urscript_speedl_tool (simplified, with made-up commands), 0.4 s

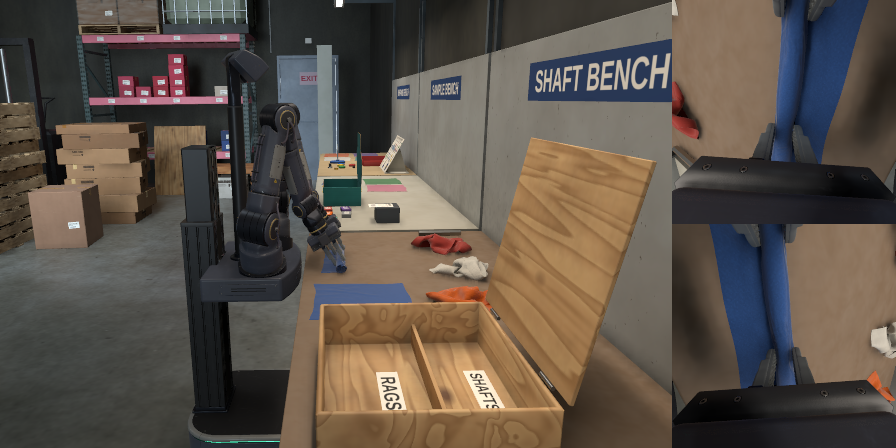R 3 546 1753, 51 86 0, 86 -51 1, 23. L 3 548 1894, 50 87 1, -87 50 -1, 25. Base. Camera 1374, 0 23 97, 100 1 0

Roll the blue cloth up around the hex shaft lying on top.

right: speedl(in_tool([-0.001, 0.012, 0.008, 0.00, 0.00, 0.00]), a=5)
right: rq_move(255)
left: speedl(in_tool([-0.001, -0.014, 0.008, 0.00, 0.00, 0.00]), a=5)
left: rq_move(255)
set_base([-0.011, 0.000, -0.001])
